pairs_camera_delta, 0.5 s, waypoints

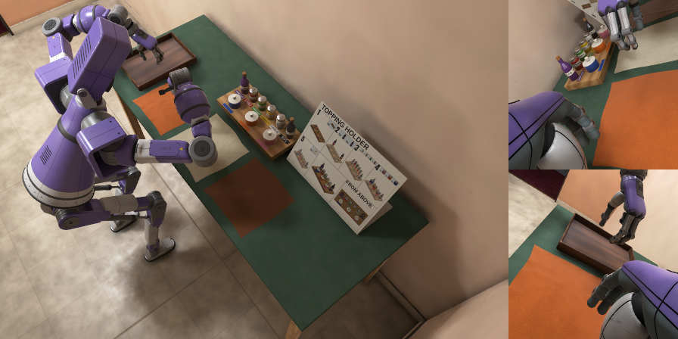R -319 -303 1620, 2 52 85, -41 -77 48, 57, tips 15 11 124, 24 83 125, 6 83 125, -10 40 66. L -461 -495 1739, 2 52 85, -96 -22 15, 52, tips 15 -13 124, 24 -80 125, 6 -80 126, -10 -40 66. Base. Camera 1367, -1 -52 -85

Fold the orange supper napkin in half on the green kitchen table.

R: position x=+0 y=+0 z=+0 grip=+1 thumb thumb_x=+0 thumb_y=+0 thumb_z=+0 index index_x=+0 index_y=+0 index_z=+0 middle middle_x=+0 middle_y=+0 middle_z=+0 ring ring_x=+0 ring_y=+0 ring_z=+0 | L: position x=+0 y=+0 z=+0 grip=+1 thumb thumb_x=+0 thumb_y=-1 thumb_z=+0 index index_x=+0 index_y=+0 index_z=+0 middle middle_x=+0 middle_y=+0 middle_z=+0 ring ring_x=+0 ring_y=+0 ring_z=+0 | base forward=-49 left=+63 turn_left=+0.0
